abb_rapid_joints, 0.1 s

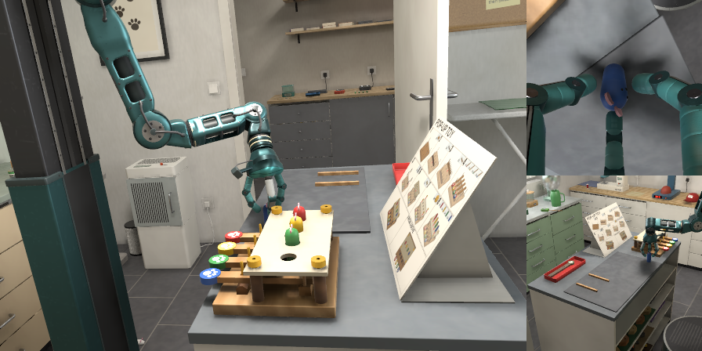R joints -28 6 90 -40 -98 -90, 403 91 67, 0 0 -100, -38 92 0, 41, tips 0 -29 152, 25 15 152, -25 15 153. Torso joints 827. Base. Camera 612 -959 466, -19 94 -28, 98 17 -10
MoveAbsJ [-27.8,6.1,89.7,-40.2,-97.9,-89.8], vmax, fine, tool0;
g_MoveTo 41.3;
Set_thumb [0.0,-28.7,152.0];
Set_index [25.1,14.5,152.0];
Set_middle [-25.3,14.6,152.8];
Set_torso [827.1];
Set_base [0.0,0.0,0.0];

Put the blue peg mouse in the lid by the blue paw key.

MoveAbsJ [-27.8,6.1,89.0,-40.2,-97.3,-89.2], vmax, fine, tool0;
g_MoveTo 25.5;
Set_thumb [0.0,-19.5,152.5];
Set_index [17.1,9.5,152.6];
Set_middle [-16.1,9.0,152.3];
Set_base [0.1,0.0,0.0];
